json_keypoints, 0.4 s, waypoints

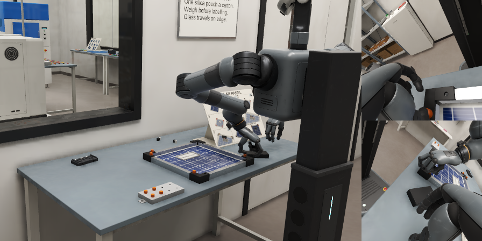R 392 -322 76, 0 0 -100, -9 100 0, 39, tips 17 19 124, 26 75 125, 6 74 125, -13 40 66. L 334 -91 36, 1 0 -100, 77 64 1, 18, tips 19 -23 105, 26 -71 109, 6 -44 75, -13 -40 66. Base. Camera -882 1161 620, 80 -55 -24, -56 -83 4
{"right": {"points": [391.7, -322.1, 195.7, 394.7, -352.0, 75.8, 389.4, -293.0, 75.6], "thumb": [17.2, 18.7, 123.9], "index": [26.0, 74.6, 125.3], "middle": [5.6, 74.3, 124.7], "ring": [-13.1, 40.0, 66.4]}, "left": {"points": [332.3, -91.4, 156.2, 348.5, -78.8, 36.5, 319.3, -103.0, 36.0], "thumb": [18.5, -23.0, 104.5], "index": [26.2, -71.0, 108.9], "middle": [5.6, -43.9, 74.5], "ring": [-13.1, -40.4, 66.3]}, "base": [0.0, 0.0, 0.000]}

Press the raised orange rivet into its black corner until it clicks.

{"right": {"points": [392.9, -322.9, 195.5, 395.7, -352.7, 75.6, 390.4, -293.6, 75.4], "thumb": [17.1, 18.9, 123.9], "index": [25.9, 74.7, 125.3], "middle": [5.6, 74.4, 124.6], "ring": [-13.2, 40.0, 66.5]}, "left": {"points": [331.1, -89.8, 171.8, 346.6, -77.2, 51.7, 314.9, -103.3, 51.9], "thumb": [16.5, -20.0, 110.5], "index": [25.9, -70.7, 108.9], "middle": [5.6, -43.9, 74.0], "ring": [-13.3, -40.5, 66.2]}, "base": [0.0, 0.0, -0.001]}
